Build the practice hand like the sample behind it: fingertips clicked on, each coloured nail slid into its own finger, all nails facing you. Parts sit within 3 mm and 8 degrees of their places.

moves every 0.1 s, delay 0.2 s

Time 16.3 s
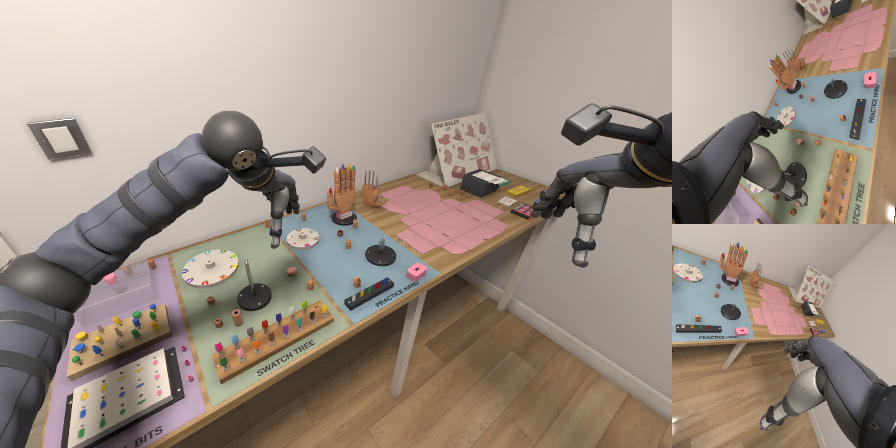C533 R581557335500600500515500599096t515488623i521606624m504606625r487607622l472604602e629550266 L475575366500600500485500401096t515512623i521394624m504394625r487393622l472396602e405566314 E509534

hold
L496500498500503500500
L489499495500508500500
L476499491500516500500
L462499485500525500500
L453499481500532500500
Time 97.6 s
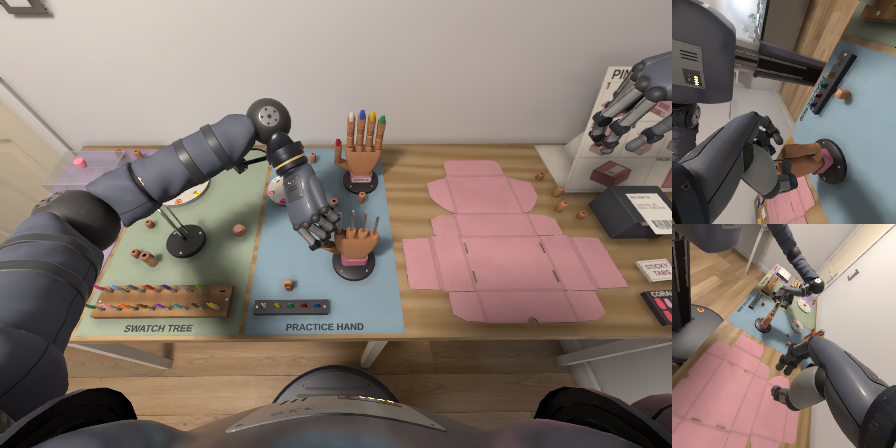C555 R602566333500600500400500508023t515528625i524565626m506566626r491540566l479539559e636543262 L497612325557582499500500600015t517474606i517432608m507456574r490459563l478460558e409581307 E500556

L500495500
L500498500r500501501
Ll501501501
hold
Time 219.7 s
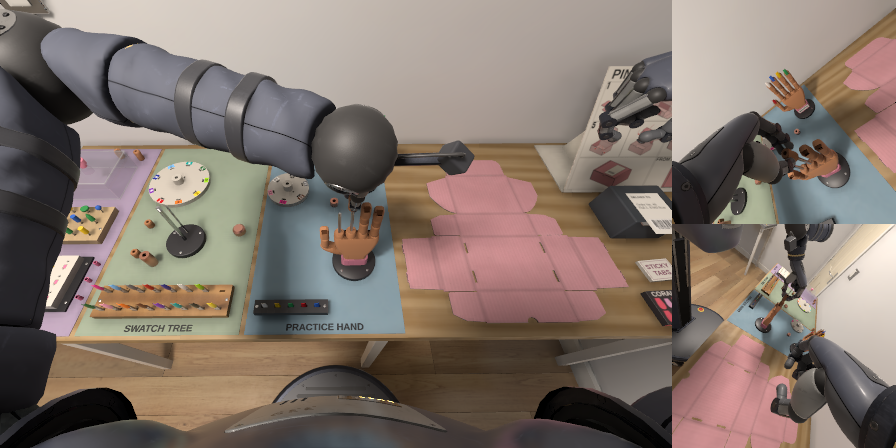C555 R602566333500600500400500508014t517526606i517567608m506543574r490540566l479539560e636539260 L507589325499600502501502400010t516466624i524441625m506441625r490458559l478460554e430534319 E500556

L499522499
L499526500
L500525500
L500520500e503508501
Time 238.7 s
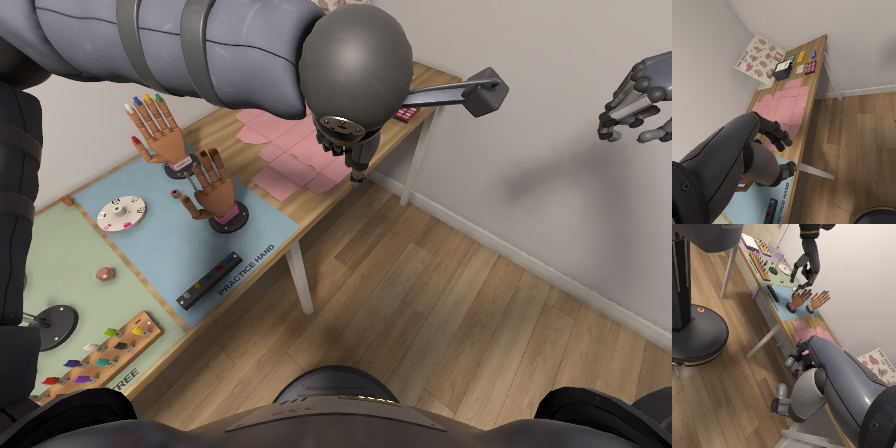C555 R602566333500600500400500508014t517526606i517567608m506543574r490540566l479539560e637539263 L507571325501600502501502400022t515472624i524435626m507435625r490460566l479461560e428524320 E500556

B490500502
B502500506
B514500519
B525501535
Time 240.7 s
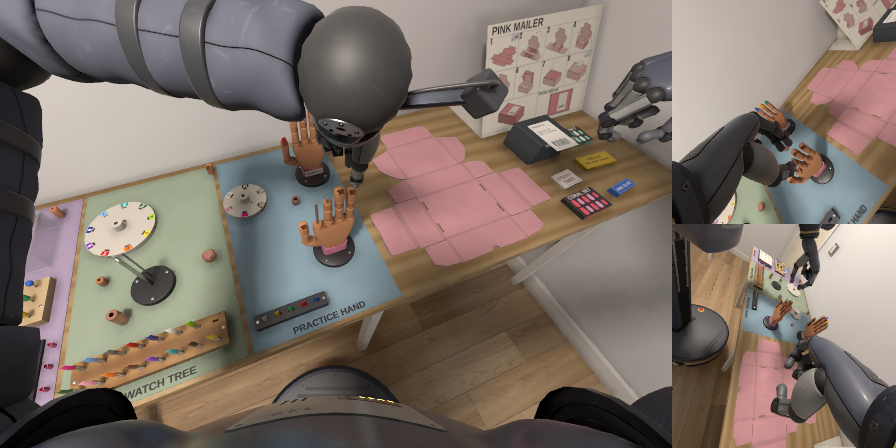C555 R602566333500600500400500508014t517526606i517567608m506543574r490540566l479539560e636539261 L507571325501600503501503400022t515472624i524435626m507435625r490460566l479461560e427524316 E500556

hold
hold
hold
hold
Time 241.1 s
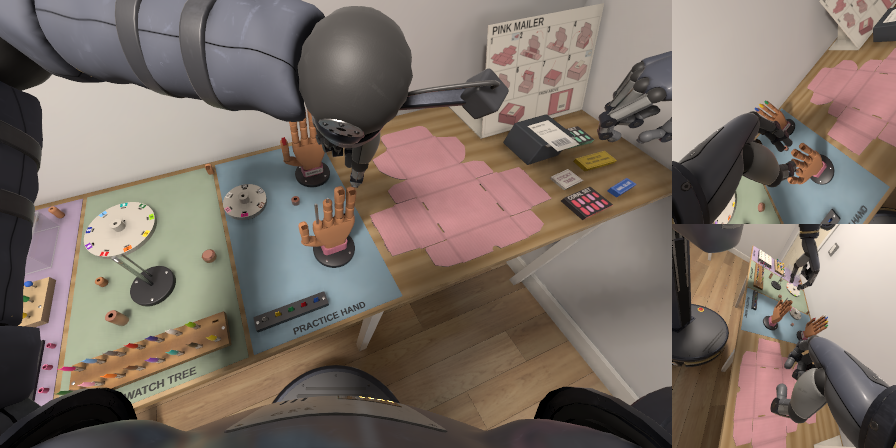C555 R602566333500600500400500508014t517526606i517567608m506543574r490540566l479539560e636539260 L507572325501600502501502400022t515472624i524435626m507435625r490460566l479461560e428523316 E500556

B500500500
R500504500e500504500 L500504500e500504500
R500512500e500512500 L500512500e500512500
R500519500e500519500 L500519500e500519500
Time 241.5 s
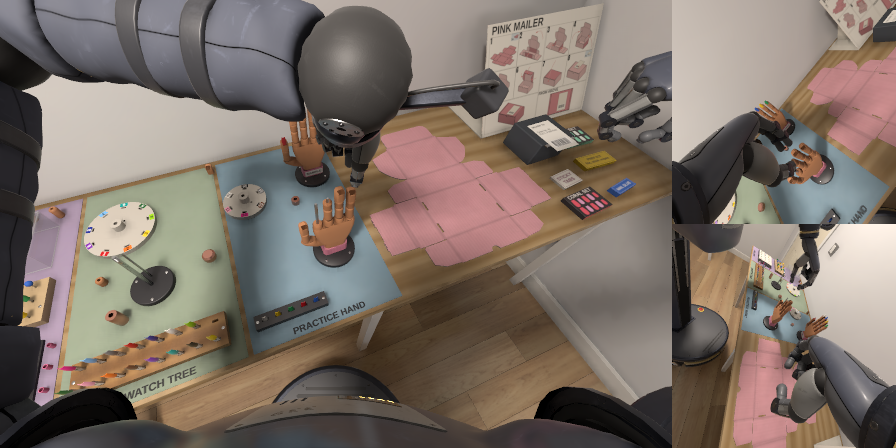C555 R602566333500600500400500508014t517526606i517567608m506543574r490540566l479539560e636539260 L507572325501600502501502400022t515472624i524435626m507435625r490460566l479461560e428523316 E500556

R500522500e500522500 L500522500e500522500
R500521500e500522500 L500521500e500522500
R500515500e500517500 L500515500e500516500
L499506500e500506499
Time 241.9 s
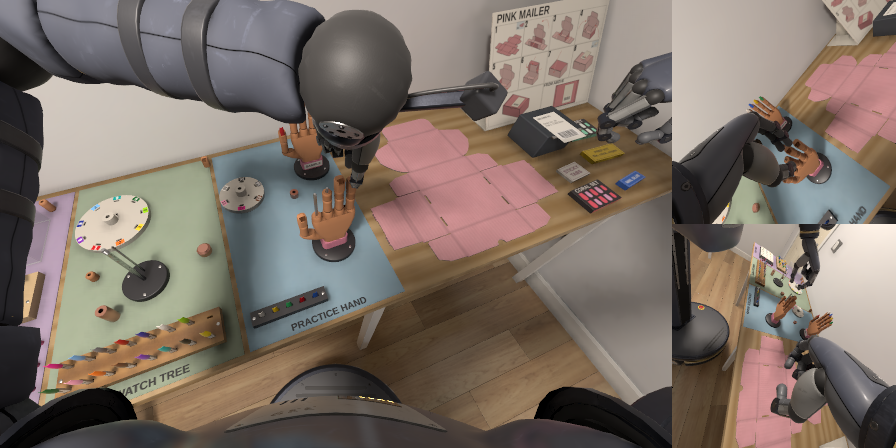C555 R602567333500600500400500508014t517526606i517567608m506543574r490540566l479539560e636538260 L507572325501600502501502400022t515472624i524435626m507435625r490460566l479461560e428522316 E500556

R499501499 L499501499e500502500
Le500501500
hold
hold
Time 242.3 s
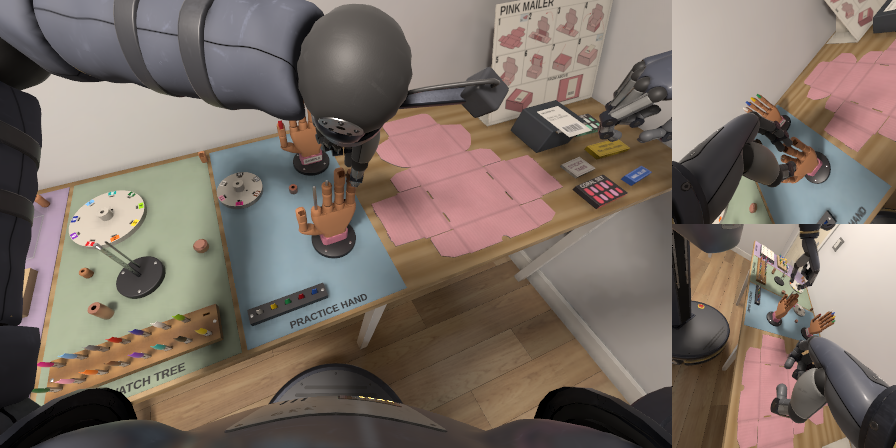C555 R602566333500600500400500508014t517526606i517567608m506543574r490540566l479539560e636540261 L507571325501600503501502400022t515472624i524435626m507435625r490460566l479461560e428523316 E500556

E503499
L500500500 E519494
E544486
E567479
E571477
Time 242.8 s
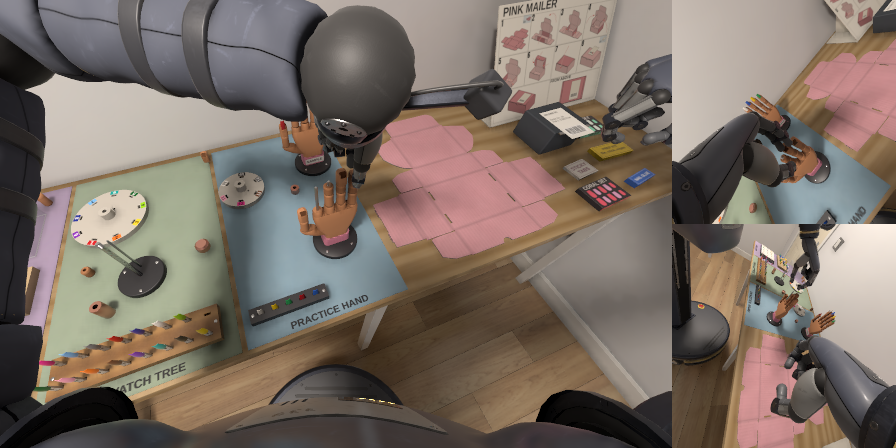C555 R604566331500600500400500510014t517526606i517567608m506543574r490540566l479539560e637540258 L509571325501600502499502400022t515472624i524435626m507435625r490460566l479461560e429523317 E501556

E553483
hold
hold
hold
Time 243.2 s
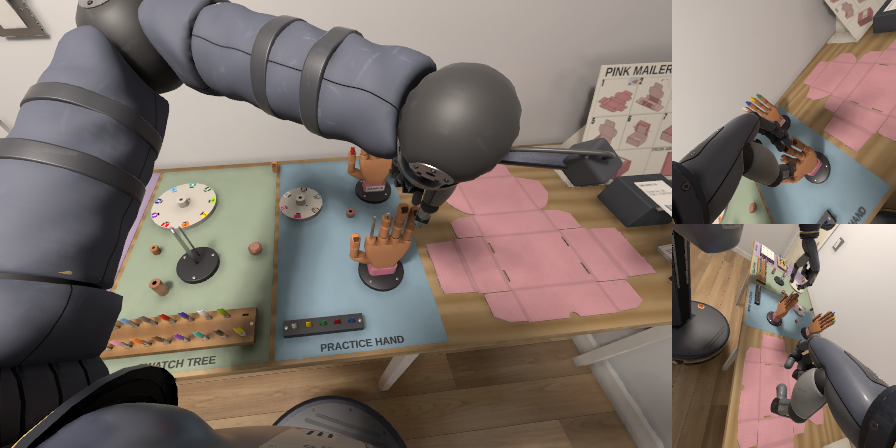C550 R626567298500600500407500536014t517526606i517567608m506543574r490540566l479539560e638541219 L533573318502600502473502404022t515472624i524435626m507435625r490460566l479461560e454525332 E517551

hold
hold
hold
L494501503500499500500
L486503508500497500500
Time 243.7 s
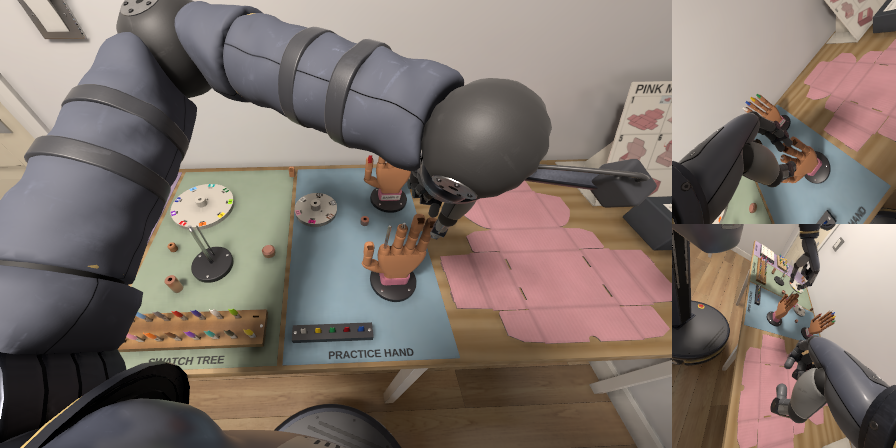C549 R629567293500600500408500540014t517526606i517567608m506543574r490540566l479539560e637541213 L536573316502600502469502405022t515472624i524435626m507435625r490460566l479461560e458525333 E519550

L473506515500495501500
L461508522500492501500t500501500m500499500
L452510527500490501500
L448512529500490502500i500499500e446510498
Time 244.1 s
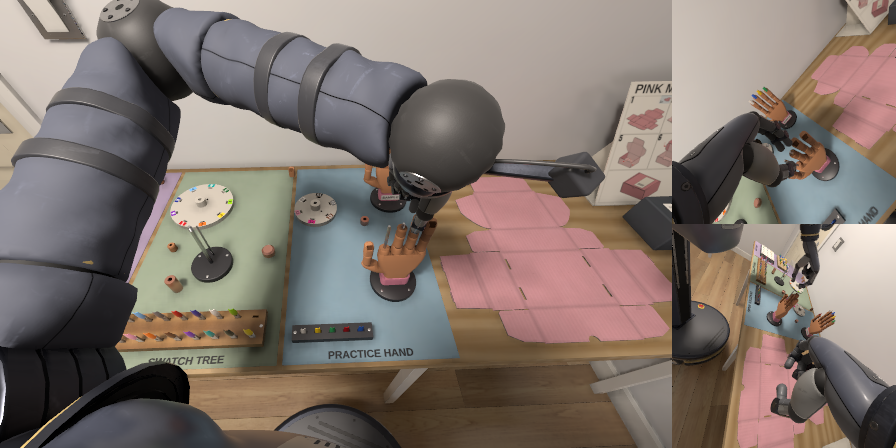C549 R629568293500600500408500540014t517526606i517567608m506543574r490540566l479539560e637541213 L528575321501600502474502403022t515472624i524435626m507435625r490460566l479461560e452527334 E519550

L446513530500489502500e445510493
L446512530500489502500e445512489
L446512530499489502500e446512484
R500500500 L446512530500489502500
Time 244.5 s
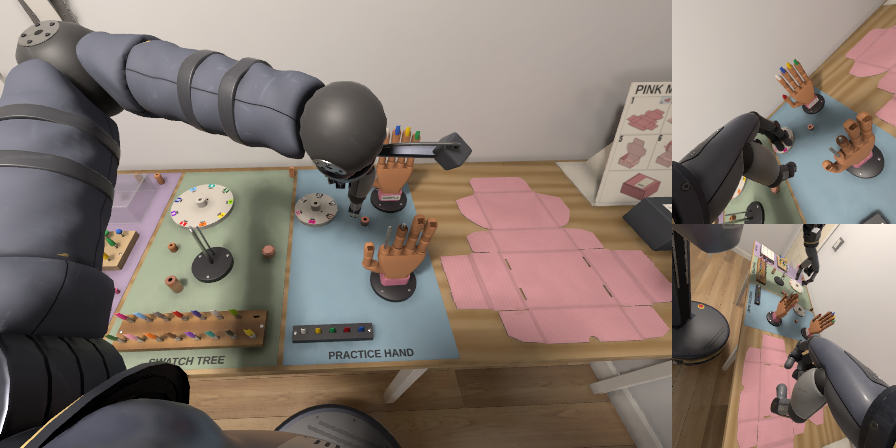C549 R629568293500600500408500540014t517526606i517567608m506543574r490540566l479539560e637541213 L505580333499600502490502401024t514472624i524434626m507434625r490460566l479461560e429532333 E519550

L446511530500489502500
L446512530500489502500t501501500m500499500
L447512530500489502500
L447512530500489502500
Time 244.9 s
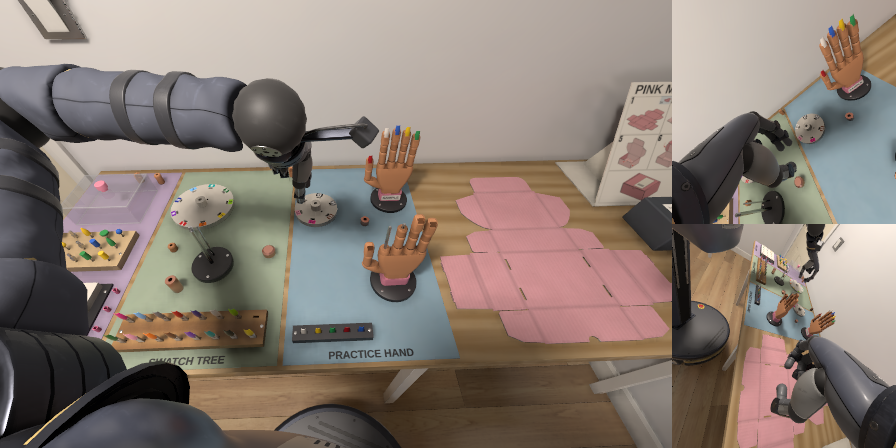C549 R629568293500600500408500540014t517526606i517567608m506543574r490540566l479539560e637541213 L481585346496600500506501400024t514473624i524434626m507434625r490460566l479461560e406538325 E519550

L446512530500489502500e470508473
L446512530500489502500i500499500
L447511530500489502500
L446512530500489502500
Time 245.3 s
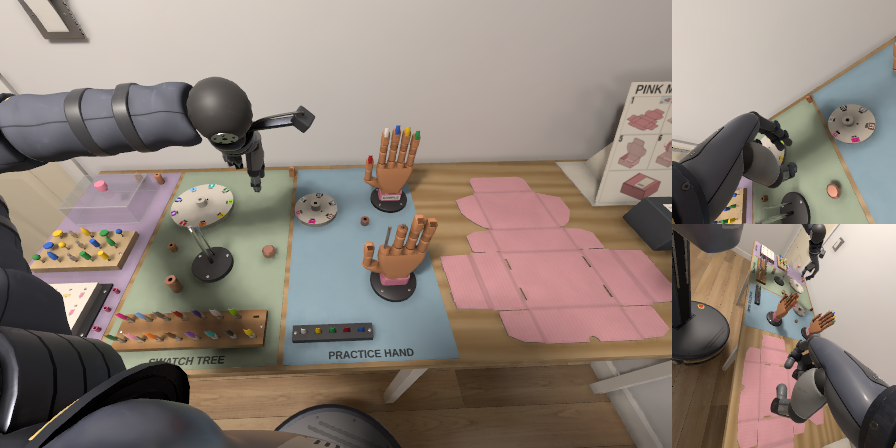C549 R629568293500600500408500540014t517526606i517567608m506543574r490540566l479539560e637541213 L458591360493600499523500403025t515473624i524434626m507433625r490460566l479461560e390543313 E519550

L446512531499489502500
L446512531499489502500
L447512530500489502500
L447512530500489501500e497500494
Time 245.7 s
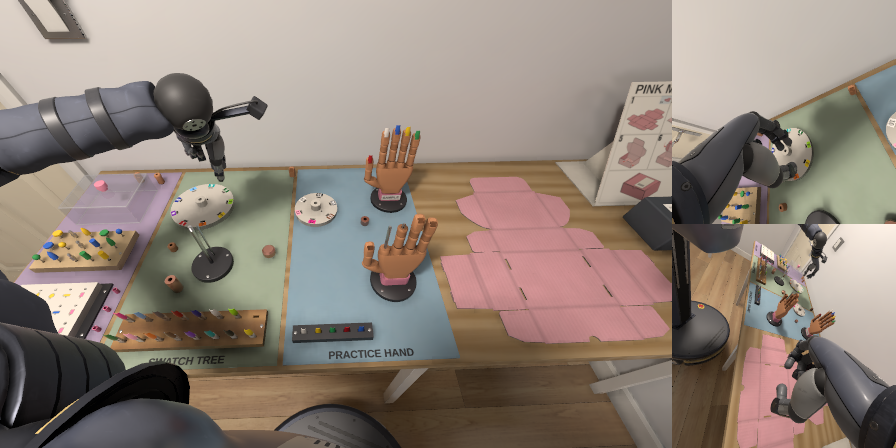C549 R629567293500600500408500540014t517526606i517567608m506543574r490540566l479539560e637541213 L431597374491600495541499409026t515473624i524433626m507433625r490460566l479461560e381548303 E519550

L447512530500489501500
L446511531500489502500
L446512531499489502500
L448512531500489501500
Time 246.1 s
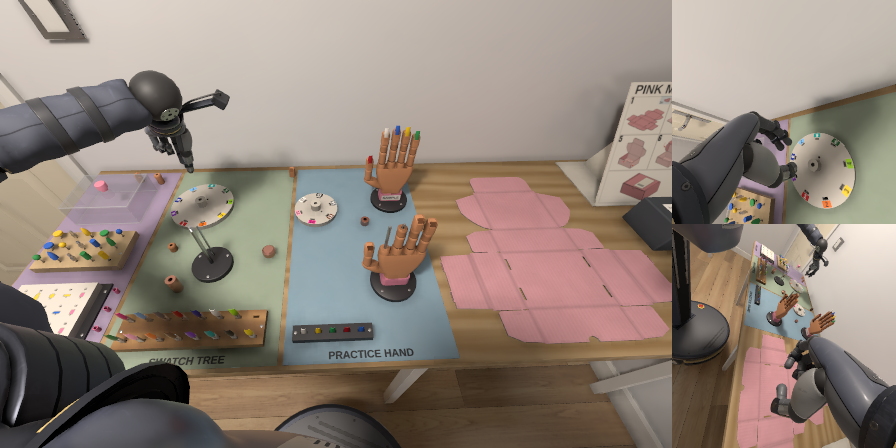C549 R629568293500600500408500540014t517526606i517567608m506543574r490540566l479539560e637541213 L410602386490599493553499415026t515473624i524433626m507433625r490460566l479461560e380548302 E519550

L448513531500489501500
L449513530500489502500
L456515527500491502500e518503522
L466519522500493501500e519504520
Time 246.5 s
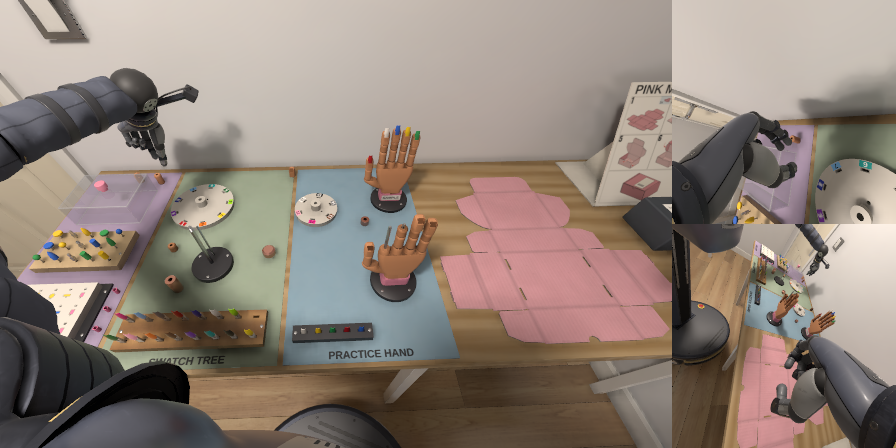C549 R629568293500600500408500540014t517526606i517567608m506543574r490540566l479539560e637541213 L386607398490599490567499426026t515473624i524433626m507433625r490460566l479461560e384550306 E519550

L480523513500496501500e515506515
L492524506501498501500
L499520503
L501514501
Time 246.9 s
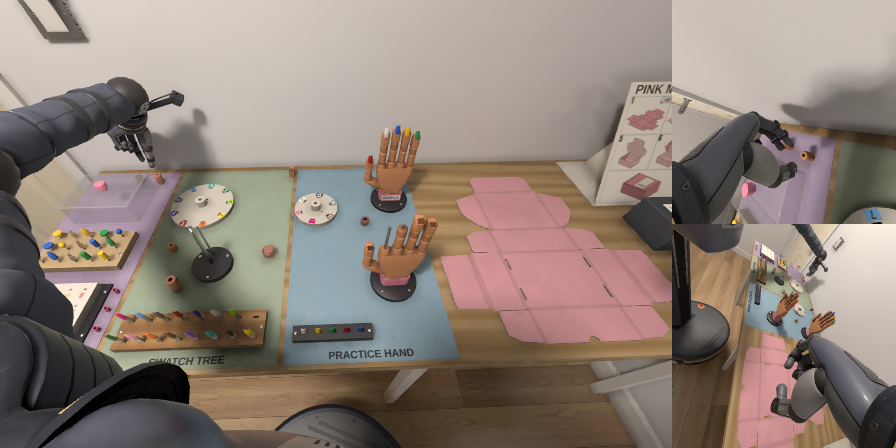C549 R629568293500600500408500540014t517526606i517567608m506543574r490540566l479539560e637541213 L373617406490599488574500432026t515473624i524433626m507433625r490460566l479461560e392553315 E519550

L502509500
L502505500
L501502501
hold
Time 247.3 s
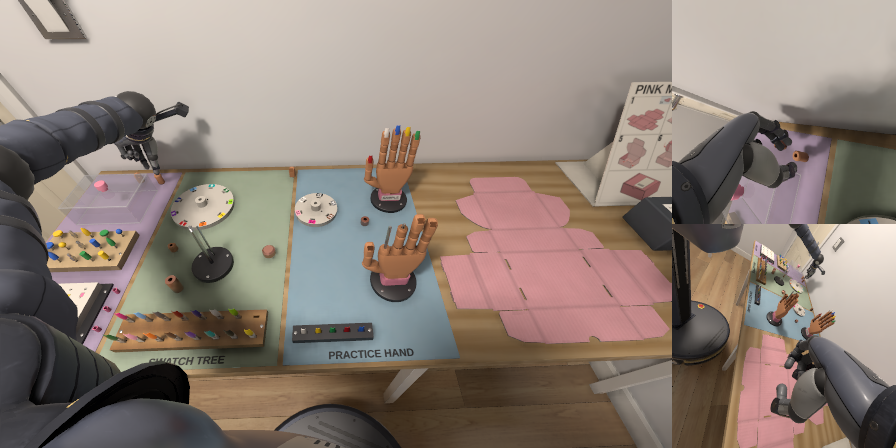C549 R629568293500600500408500540014t517526606i517567608m506543574r490540566l479539560e637541213 L373622406489599489574500432026t515473624i524433626m507433625r490460566l479461560e392554316 E519550

L501500500
hold
hold
hold
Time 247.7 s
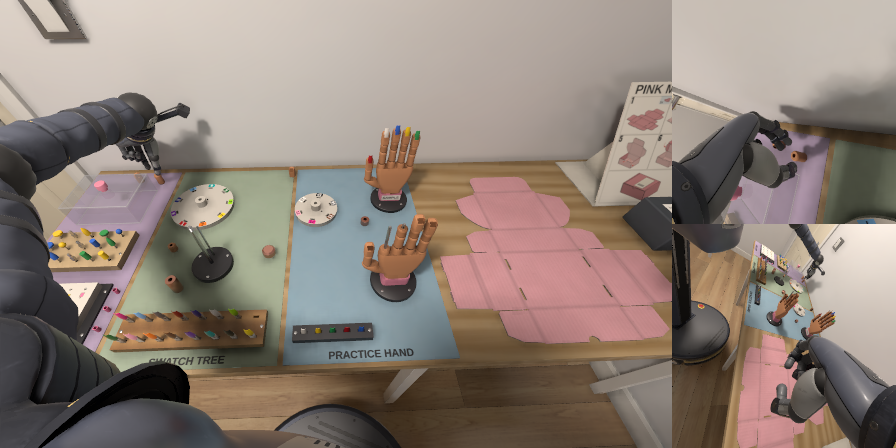C549 R629568293500600500408500540014t517526606i517567608m506543574r490540566l479539560e637541213 L373622406489599489574500432026t515473624i524433626m507433625r490460566l479461560e393555316 E519550

L499507499
L499514499t500497500i499503500m500503500
L500516499t500495499i499503499m499502499l500500499
L500514500t500498500i500503500m500502500l500501500
L500509500t500497500i500502500m500501500l500500499
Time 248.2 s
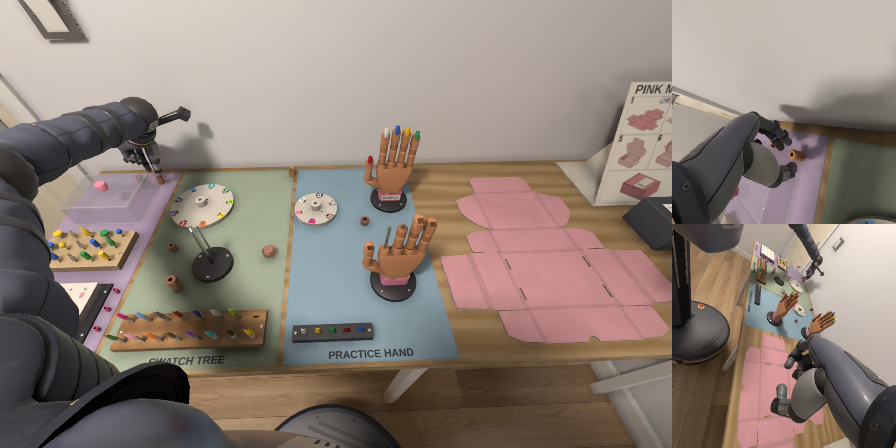C549 R629568293500600500408500540014t517526606i517567608m506543574r490540566l479539560e637541213 L373625406489599489574500432025t515473624i524433626m507433625r490460566l479461560e393556316 E519550

Lt500501500i501500500l501500500
hold
Lt500497500i500504500m500504500
hold
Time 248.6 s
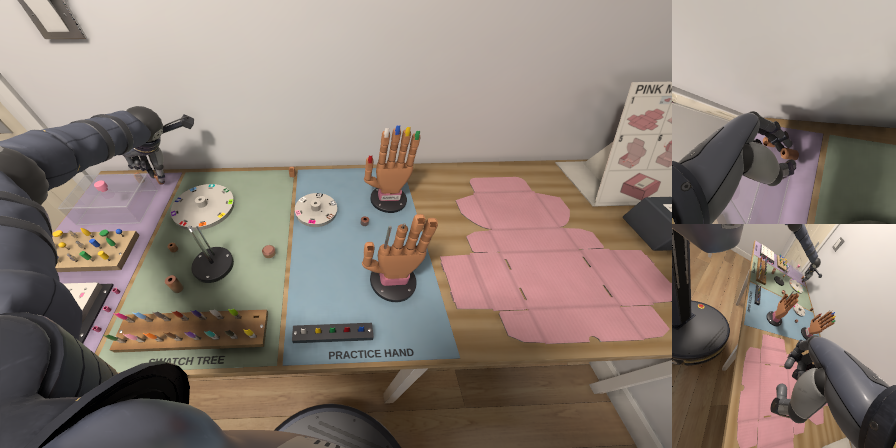C549 R629568293500600500408500540014t517526606i517567608m506543574r490540566l479539560e637541213 L373629406489599489574500432019t515470624i524436625m507436625r490460566l479461559e394557317 E519550

Li499505500m500505500
Lt499496500i500504500m500504500
Lt500497499i500501499m500501499
Lt500494498i500502499m500501499r500500497l500500498
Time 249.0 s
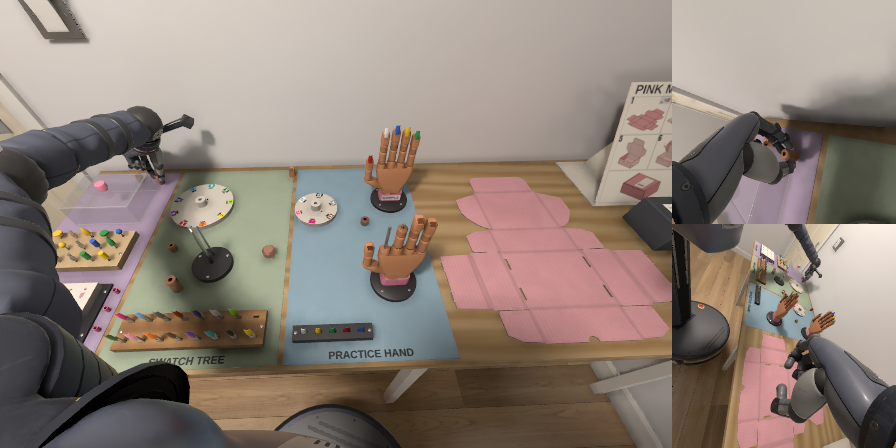C549 R629568293500600500408500540014t517526606i517567608m506543574r490540566l479539560e637541213 L373629406489599489574500432013t515468624i524440626m507440625r490460566l479461559e394557317 E519550

hold
Lt501494498i499503499m499504499r500500497l500500497
Lt501495499i499504499r500500497
Ll500500498
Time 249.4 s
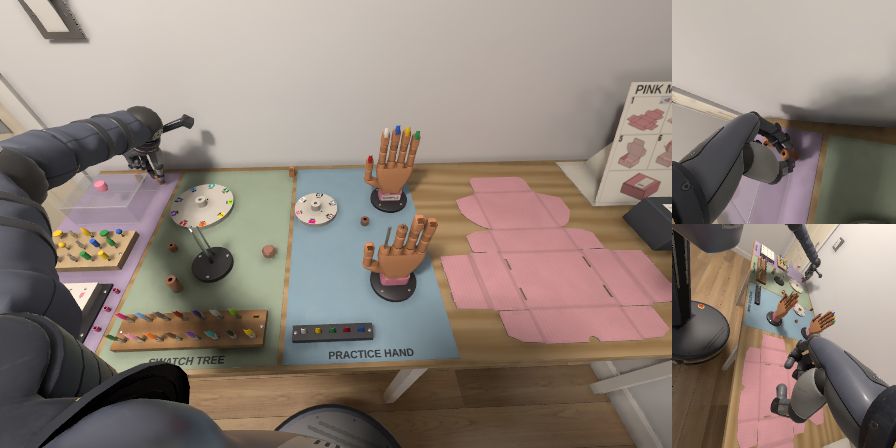C549 R629568293500600500408500540014t517526606i517567608m506543574r490540566l479539560e637541213 L373629406489599489574500432012t515466624i524440625m507439625r490460563l479461557e394557317 E519550

Lr500499498l500499498
L500499500
L500493500
L500484500t501494498r500499498l501500499
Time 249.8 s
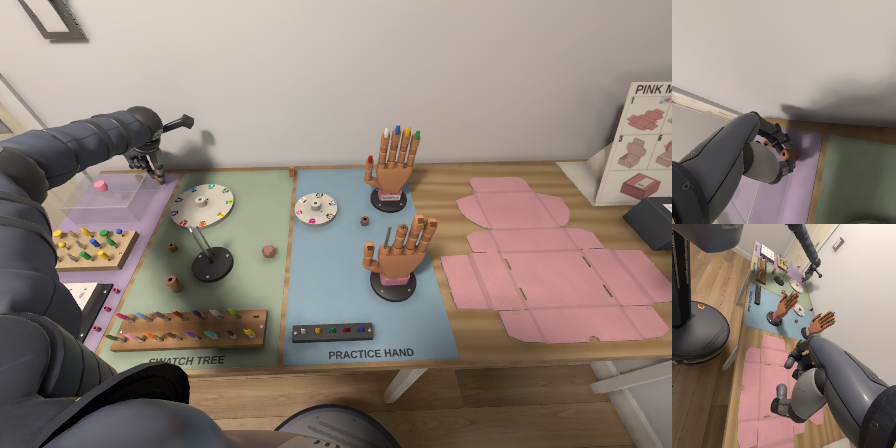C549 R629568293500600500408500540014t517526606i517567608m506543574r490540566l479539560e637541213 L373629406489599489574500432011t515467624i524441625m506440625r490460561l478460555e394557317 E519550

L500475499
L501469498499500500500
L510469495499501500500
L520473489500503500500
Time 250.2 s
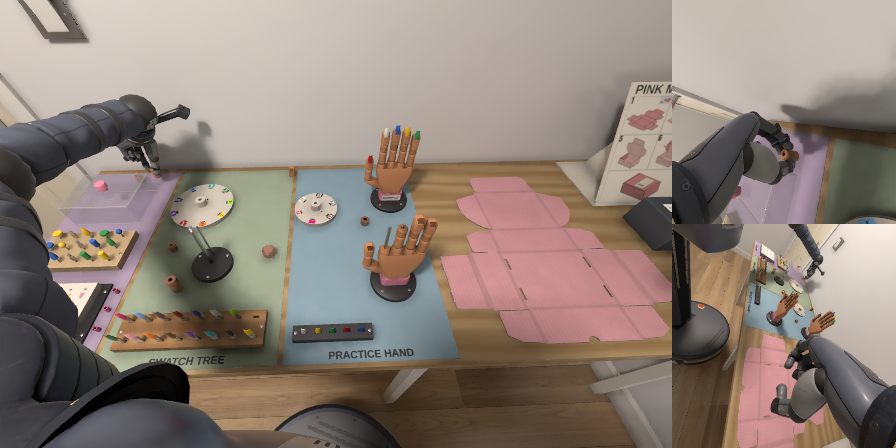C549 R629568293500600500408500540014t517526606i517567608m506543574r490540566l479539560e637541213 L373621406489599489574500432011t515467624i524441625m506440625r490459559l479460554e392555315 E519550

Re500500500 L534478481500505500500e484488483
L546481475500507500500
L553484471500508500500
L555487470499508500500
